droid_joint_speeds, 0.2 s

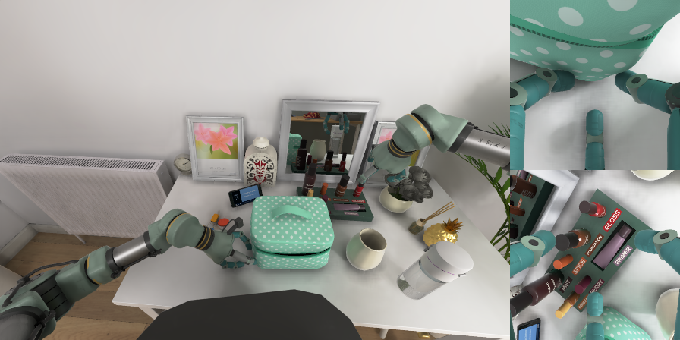R joints 96 67 -97 104 -137 91 19, 549 -438 966, 39 -16 -91, -91 8 -41, 79, tips 0 -48 147, 41 24 147, -41 24 147. L joints 43 34 -66 111 -126 69 -91, 395 -12 791, -3 -69 -73, -69 -51 51, 42, tips 0 29 147, 25 -15 146, -25 -15 146. Torso joints 348. Base. Camera 110 -9 1391, 75 -7 -66, -9 -100 0

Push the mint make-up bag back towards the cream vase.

[0.00, 0.00, 0.00, 0.00, 0.00, 0.00, 0.00, 0.44, 0.000, 0.000, 0.000, 0.000, 0.000, 0.000, 0.000, 0.000, 0.000, 0.05, -0.20, -0.05, -0.08, -0.15, 0.02, 0.15, 0.70, 0.000, 0.000, 0.000, 0.000, 0.000, 0.000, 0.000, 0.000, 0.000, 0.000, 0.000, 0.000, 0.00]
